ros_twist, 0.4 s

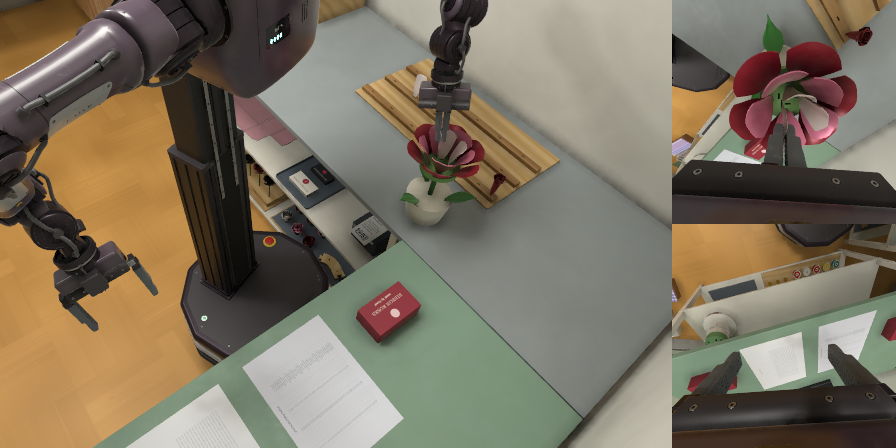R 71 -450 959, 42 0 -91, 42 89 19, 110. L 397 245 1033, 26 -21 -94, 93 33 18, 2. Base. Camera 569 -635 1822, -25 54 -81, 85 52 8

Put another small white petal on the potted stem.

right_twist: {linear: {x: -0.001, y: 0.001, z: 0.000}, angular: {x: 0.00, y: 0.00, z: 0.00}}
right_gripper: {position: 0.110}
left_twist: {linear: {x: 0.002, y: 0.002, z: -0.022}, angular: {x: 0.00, y: 0.00, z: 0.01}}
left_gripper: {position: 0.000}
cmd_vel: {linear: {x: 0.000, y: 0.000}, angular: {z: 0.000}}
